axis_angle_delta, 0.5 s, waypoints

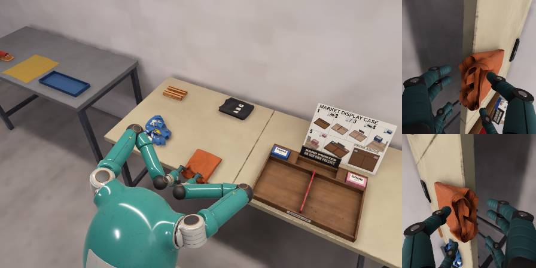R 447 -43 830, 76 4 -64, -64 1 -76, 65, tips 0 -42 146, 12 40 147, -12 41 147. L 446 56 830, 76 -2 -65, 65 3 76, 65, tips 0 42 146, 12 -41 147, -12 -40 147. Base. Camera -372 -546 2176, 61 36 -71, 49 -87 -1

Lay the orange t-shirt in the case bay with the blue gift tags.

right position: 0.3 0.0 -0.7; rotation: 0.71 -0.67 0.20 0.1; gripper: 8.8; thumb: 0.0 -1.1 0.0; index: 0.0 1.2 0.0; middle: 0.0 1.2 0.0
left position: 0.2 -0.1 -0.8; gripper: 8.9; thumb: 0.0 1.2 0.0; index: 0.0 -1.2 0.0; middle: 0.0 -1.2 0.0
base: 0.0 0.0 0.0
